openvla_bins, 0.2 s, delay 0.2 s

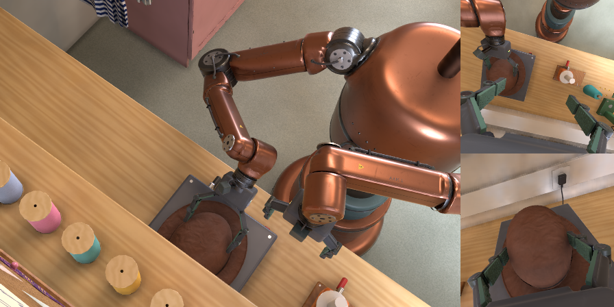R -62 222 1522, -52 82 26, -81 -56 15, 130. L 149 181 1259, -8 37 92, 81 56 -15, 138. Camera 1650, 9 -37 -92

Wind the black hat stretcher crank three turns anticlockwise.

130 125 128 128 128 128 255 128 128 128 128 128 128 255
